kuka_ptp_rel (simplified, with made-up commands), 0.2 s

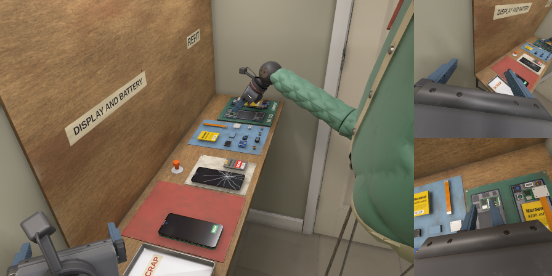R joints -8 20 33 99 43 -68 146, 605 -677 40, 64 5 -77, 8 -100 0, 28. L joints -17 9 13 140 56 -68 136, 534 234 283, 71 -59 -38, -67 -73 -13, 110. Torso joints 930. Base. Camera 192 428 665, 38 -75 -55, -91 -42 -6

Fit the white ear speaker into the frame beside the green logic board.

R: PTP_REL {A1 -3.14, A2 -2.33, A3 0.69, A4 4.87, A5 -0.75, A6 -0.67, A7 0.99}
